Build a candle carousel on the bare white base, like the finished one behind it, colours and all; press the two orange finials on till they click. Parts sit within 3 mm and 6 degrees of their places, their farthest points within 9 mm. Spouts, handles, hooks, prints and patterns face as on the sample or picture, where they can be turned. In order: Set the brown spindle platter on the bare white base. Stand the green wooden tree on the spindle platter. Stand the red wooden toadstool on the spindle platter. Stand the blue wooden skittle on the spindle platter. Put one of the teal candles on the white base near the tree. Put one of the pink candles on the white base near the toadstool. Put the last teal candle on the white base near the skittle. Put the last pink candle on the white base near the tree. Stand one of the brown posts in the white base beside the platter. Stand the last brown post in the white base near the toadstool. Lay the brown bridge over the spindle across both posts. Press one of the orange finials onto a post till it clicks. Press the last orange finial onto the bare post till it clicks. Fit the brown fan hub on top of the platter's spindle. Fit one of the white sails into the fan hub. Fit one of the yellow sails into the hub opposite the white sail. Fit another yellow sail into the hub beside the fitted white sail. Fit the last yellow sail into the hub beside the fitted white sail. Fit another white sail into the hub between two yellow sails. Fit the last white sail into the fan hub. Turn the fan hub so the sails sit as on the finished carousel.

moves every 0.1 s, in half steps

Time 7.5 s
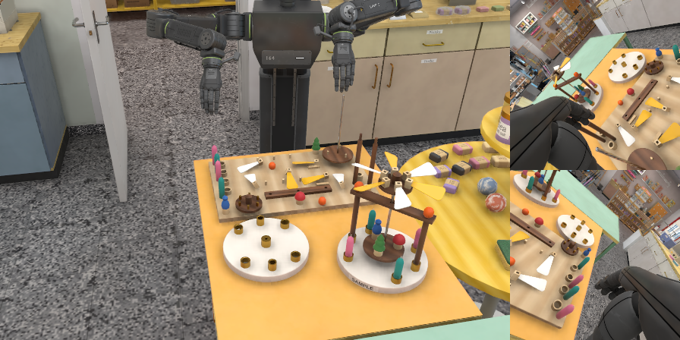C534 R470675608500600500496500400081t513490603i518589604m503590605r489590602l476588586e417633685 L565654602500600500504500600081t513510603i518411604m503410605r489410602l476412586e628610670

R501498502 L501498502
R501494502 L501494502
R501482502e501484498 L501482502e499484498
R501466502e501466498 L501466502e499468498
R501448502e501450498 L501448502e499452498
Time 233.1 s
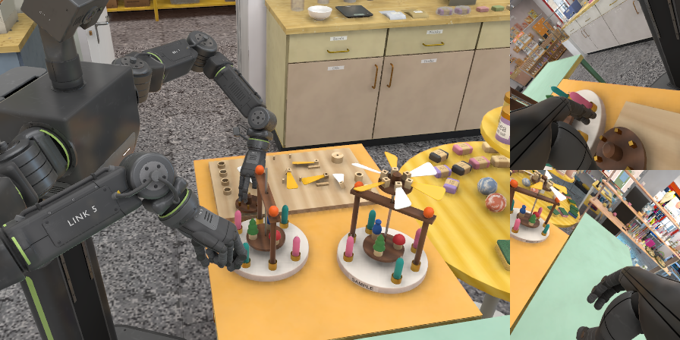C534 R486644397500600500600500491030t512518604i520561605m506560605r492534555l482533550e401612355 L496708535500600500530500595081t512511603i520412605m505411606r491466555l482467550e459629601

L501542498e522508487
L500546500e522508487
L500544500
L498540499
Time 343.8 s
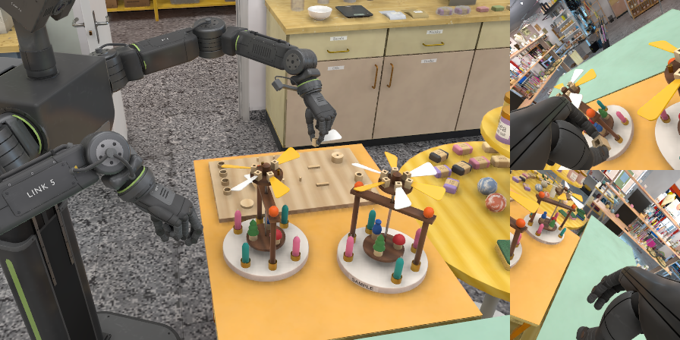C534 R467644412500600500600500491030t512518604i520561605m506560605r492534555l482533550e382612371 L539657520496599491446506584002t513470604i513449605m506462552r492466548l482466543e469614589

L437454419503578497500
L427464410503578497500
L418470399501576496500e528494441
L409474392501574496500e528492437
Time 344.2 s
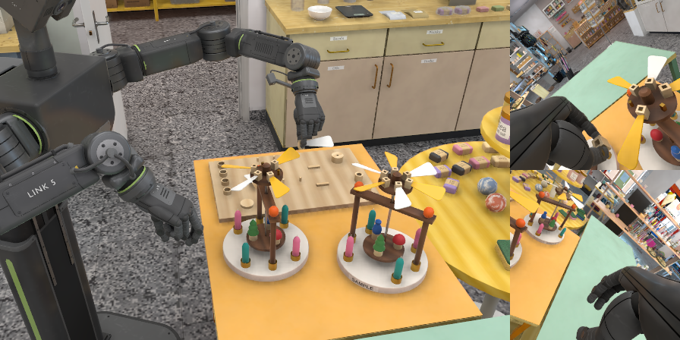C534 R467644412500600500600500491030t512518604i520561605m506560605r492534555l482533550e382612371 L528651505495600495486505599002t513470604i513449605m506462552r492466548l482466543e473613582

L413480400501570496500e526492435
L425494417501562496500
L444510439501546498500
L464528463501528498500
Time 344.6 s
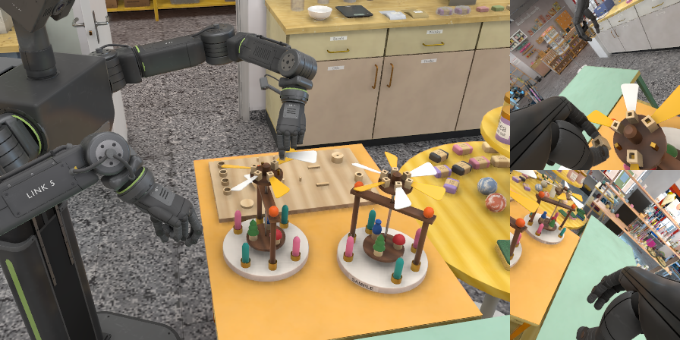C534 R467644412500600500600500491030t512518604i520561605m506560605r492534555l482533550e382612371 L517651492496600497518503598002t513470604i513449605m506462552r492466548l482466543e477613573

L480530482
L489522493500504500500
hold
hold
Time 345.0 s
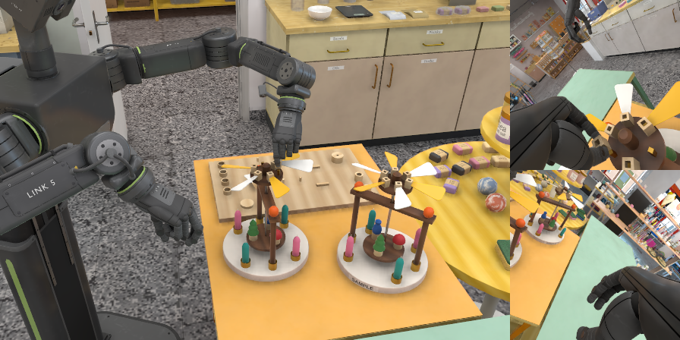C534 R467644412500600500600500491030t512518604i520561605m506560605r492534555l482533550e382612371 L515655490496600498521503598002t513470604i513449605m506462552r492466548l482466543e478615571

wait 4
L499500504
hold
L499500504
L499498504
hold
hold
hold
L497502503503500503500
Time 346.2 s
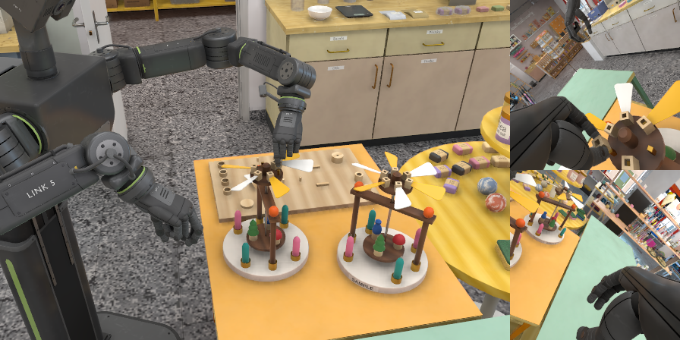C534 R467644412500600500600500491030t512518604i520561605m506560605r492534555l482533550e382612371 L515655491496600498521503598002t513470604i513449605m506462552r492466548l482466543e477615571

L499506504508502508500
L499508504511502511500
L501510502513502512500
L500508500
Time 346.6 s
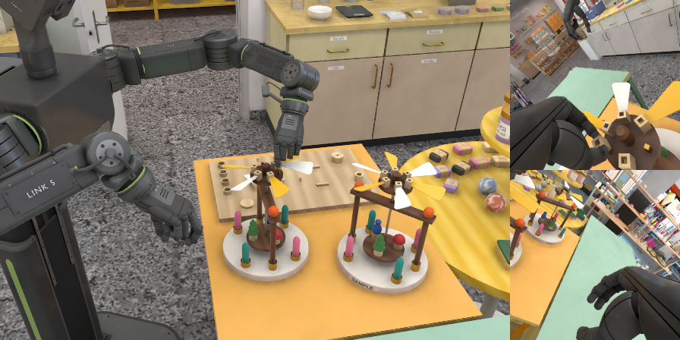C534 R467644412500600500600500491030t512518604i520561605m506560605r492534555l482533550e382612371 L515656491490600503522499598002t513470604i513449605m506462552r492466548l482466543e478615568

L500508500
hold
L498504501
L498504501
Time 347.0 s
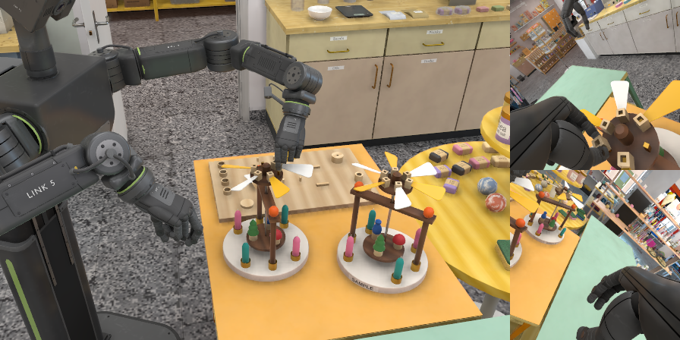C534 R467644412500600500600500491030t512518604i520561605m506560605r492534555l482533550e382612371 L516657491489599505522498597002t513470604i513449605m506462552r492466548l482466543e479615566

L498506501
L498508501
L498508501
hold
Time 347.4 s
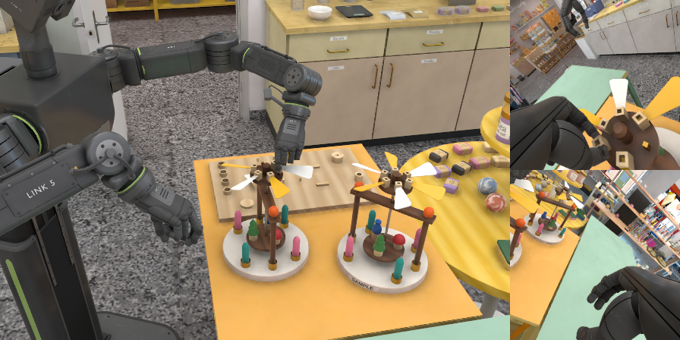C534 R467644412500600500600500491030t512518604i520561605m506560605r492534555l482533550e382612371 L516658491489599505522498597002t513470604i513449605m506462552r492466548l482466543e479616566

hold
hold
hold
L499502502502500507500t503485495i503517494r500499499l500499499
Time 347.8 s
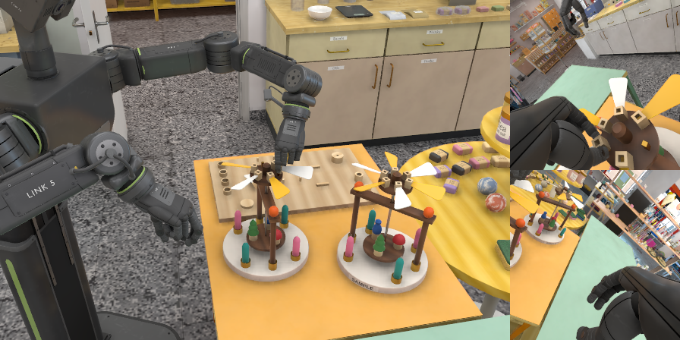C534 R467644412500600500600500491030t512518604i520561605m506560605r492534555l482533550e382612371 L516659491489599505522498597002t513470604i513449605m506462552r492466548l482466543e479616566

L502504501505500512500
L500508500504500507500t503486495i503516494
L498510501502500501500t502485495r499499500
L495514503499500496500i502515494
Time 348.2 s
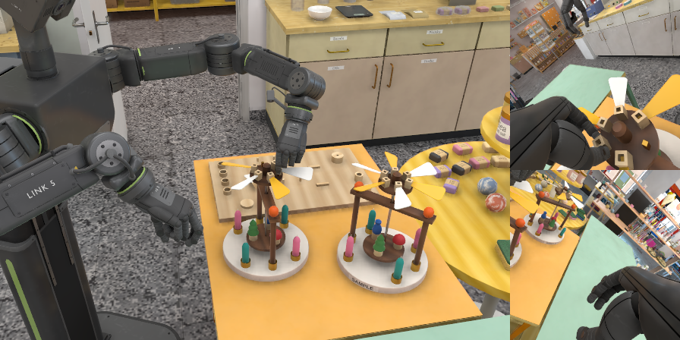C534 R467644412500600500600500491030t512518604i520561605m506560605r492534555l482533550e382612371 L516660491485599507522496597002t514470604i514449605m506462552r492465547l482465543e479617564

L497514503t501486495e499500502
L497516503
L498514501
L498510501
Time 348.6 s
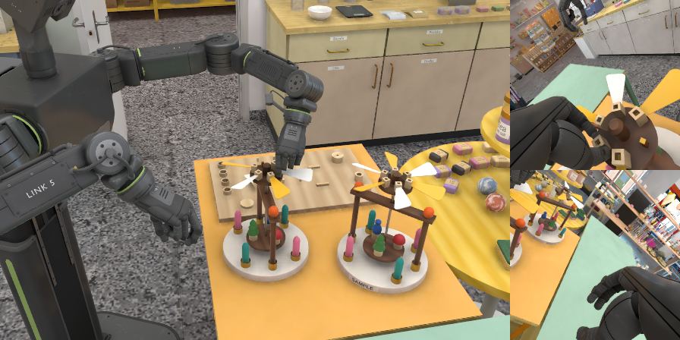C534 R466644412500600500600500491030t512518604i520561605m506560605r492534555l482533550e382612371 L516662491487599506522497597002t514471604i513450605m506462552r491464547l482465543e479617565

hold
L497502503
L499498504
Lt500485495i502513495
hold
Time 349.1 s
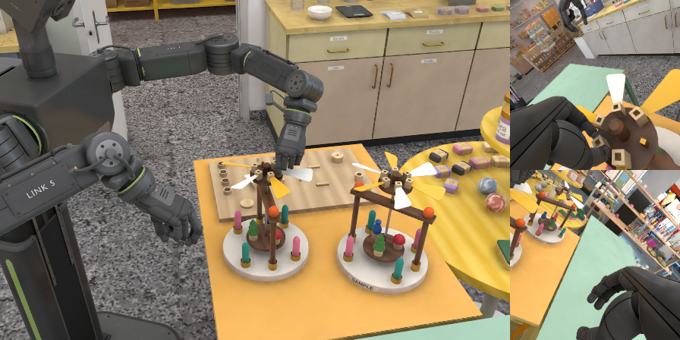C534 R467644412500600500600500491030t512518604i520561605m506560605r492534555l482533550e382612371 L516661491487599506522497597002t514471605i513450605m506462552r491464547l482465543e479617565

L498498501
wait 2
Lt500492498i501507498
L497498503t501500500i500501500
L497496503t500501500i500499500
Lt500501500i500498500
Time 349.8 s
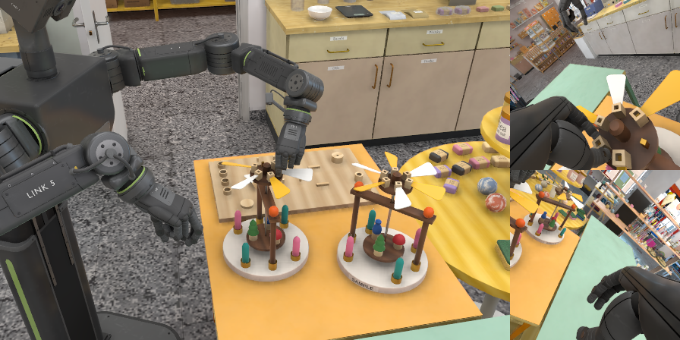C534 R467644412500600500600500491030t512518604i520561605m506560605r492534555l482533550e382612371 L516661491486599507522497597005t514473605i513448605m506462552r491464547l482465543e479617565

Lt500502500i500498500
Lt500502500i500498500
L498498501
hold
Lt500502500m500501503r500501502l500501502
Lt499502500m500501505r500501503l500501504
L498488501t499504499i500497500
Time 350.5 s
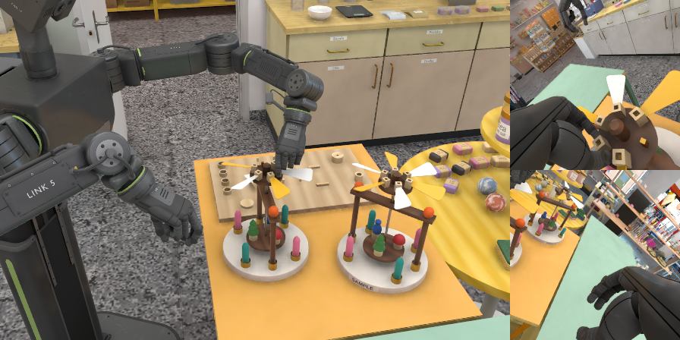C534 R467644412500600500600500491030t512518604i520561605m506560605r492534555l482533550e382612371 L516661491486599507522497597009t514476605i513446605m506463555r491465549l482466544e479616565

L497470503r500501505
L493460517500492500500m500500502l501502503
L488460544498476499500t500501500r500501504l501501503
L484470572496458501500m500500502
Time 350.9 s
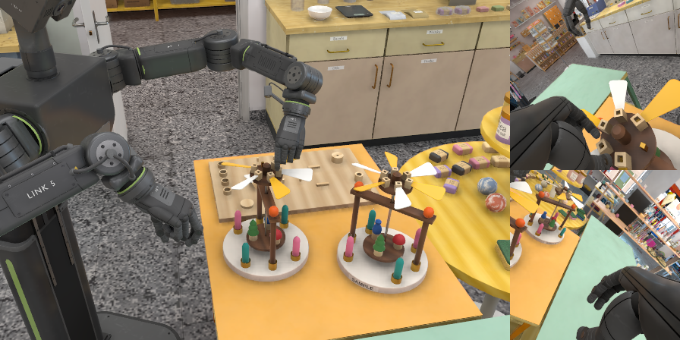C534 R467644412500600500600500491030t512518604i520561605m506560605r492534555l482533550e382612371 L515656493486599506518497598013t513479604i513443605m506463558r491466554l482468548e478614568

L480480596492442500500r500500502e449484627
L475488615492432500500m499500502l500500501
L471492629490430499500
L467496636490430499500m500500502
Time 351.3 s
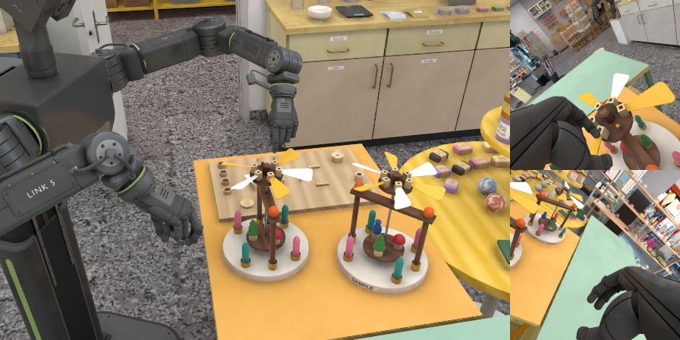C534 R467644412500600500600500491030t512518604i520561605m506560605r492534555l482533550e382612371 L512654510486599497484501599013t513479604i513443605m505463560r491466555l482468550e468612591

L466498638490430499500m500500502
L467506636492430500500
L467518628492426498500
L470536616492424498500m500500501
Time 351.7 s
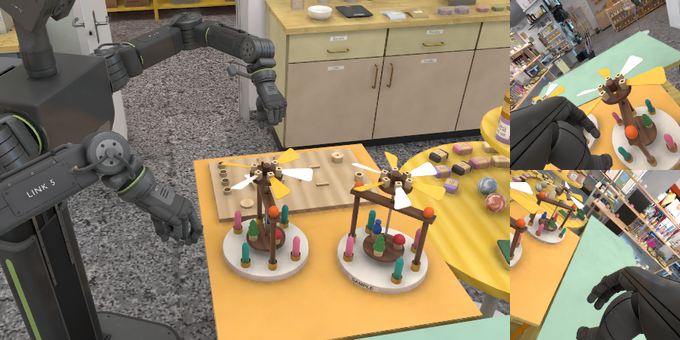C534 R467644412500600500600500491030t512518604i520561605m506560605r492534555l482533550e382612371 L507654531491599487447506584013t513479604i513443605m505463562r491466556l482468550e449616611

L474556601493422496500
L477578583495422495500
L480598565498422493500
L484614552498422491500
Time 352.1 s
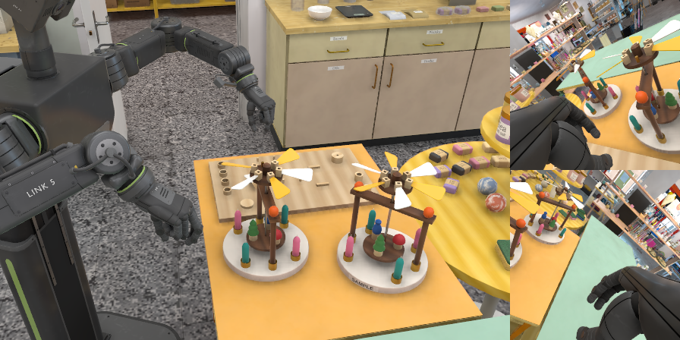C534 R467644412500600500600500491030t512518604i520561605m506560605r492534555l482533550e382612371 L504666546500598482416510553013t513479604i513443605m505463562r491466556l482468550e432622620

L484624543497424489500
L486630538497424489500
L486632536497424489500
L487632532497424489500
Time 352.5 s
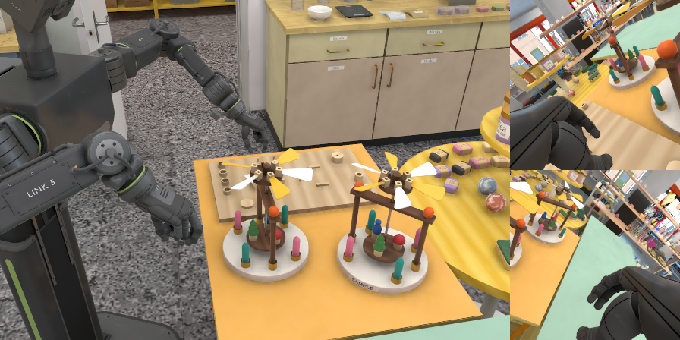C534 R467644412500600500600500491030t512518604i520561605m506560605r492534555l482533550e382612371 L502687553512598484402514514013t513479604i513443605m505463562r491466556l482468550e430625621

L490630530497426489500
L493618527497438489500
L495598519498454491500
L495568511500470494500
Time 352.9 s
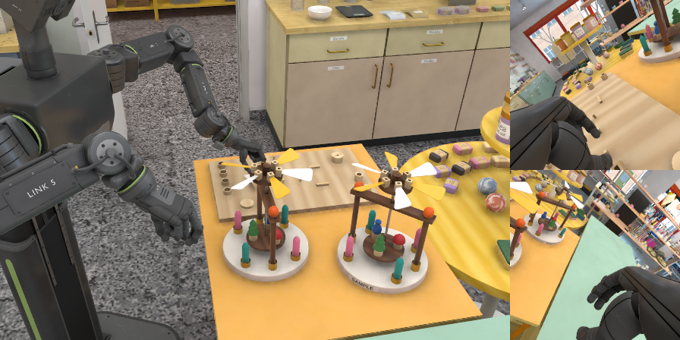C534 R467644412500600500600500491030t512518604i520561605m506560605r492534555l482533550e382612371 L501707558522597488404519478013t513479604i513443605m505463562r491466556l482468550e440630616

L496538505e532514480
Le520504487
hold
hold
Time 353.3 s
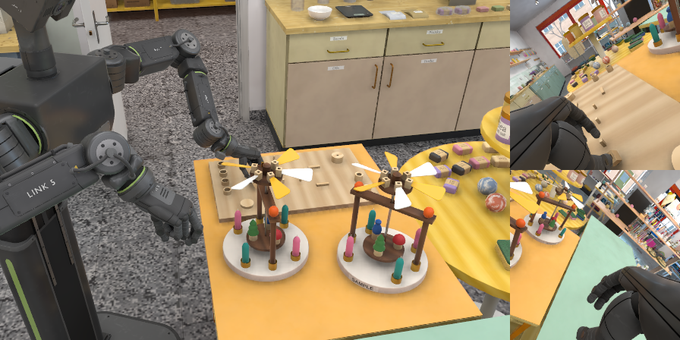C534 R467644412500600500600500491030t512518604i520561605m506560605r492534555l482533550e382612371 L501712559524597490406520472013t513479604i513443605m505463562r491466556l482468550e444631614

hold
hold
L496512499501498496500
L495526496502496494500
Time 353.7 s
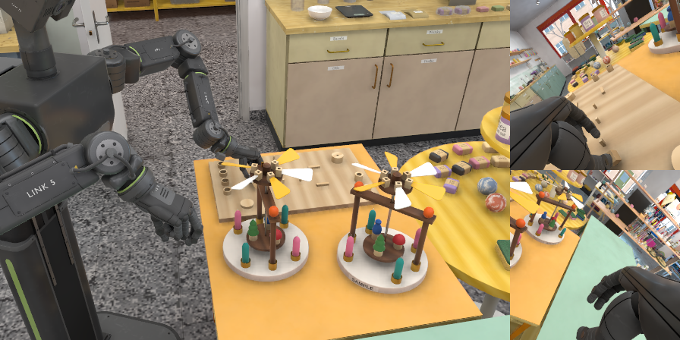C534 R467644412500600500600500491030t512518604i520561605m506560605r492534555l482533550e382612371 L501713558525596490407521471013t513479604i513443605m505463562r491466556l482468550e445631613

L495536496
L495536496
L496524499
hold
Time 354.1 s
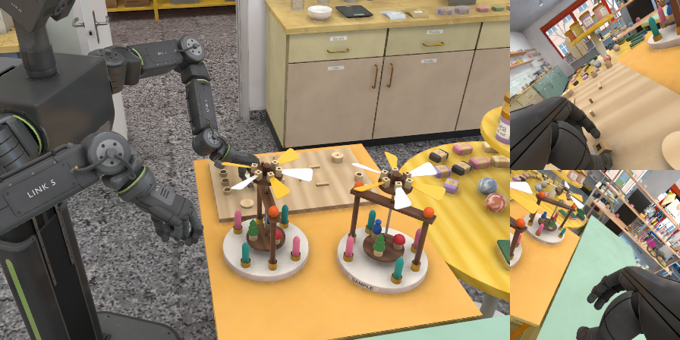C534 R467644412500600500600500491030t512518604i520561605m506560605r492534555l482533550e382612371 L501718558526596491407523470013t513479604i513443605m505463562r491466556l482468550e448634611

L498504501
hold
hold
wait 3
L499498498
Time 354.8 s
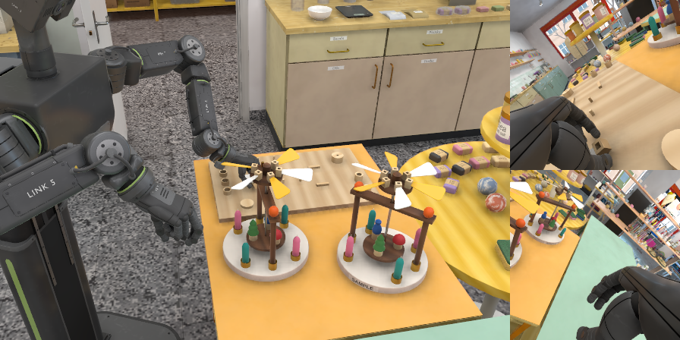C534 R467644412500600500600500491030t512518604i520561605m506560605r492534555l482533550e382612371 L501718558526596491407523470013t513479604i513443605m505463562r491466556l482468550e448634611

hold
hold
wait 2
L498500501t500495500i500504500
L498502501
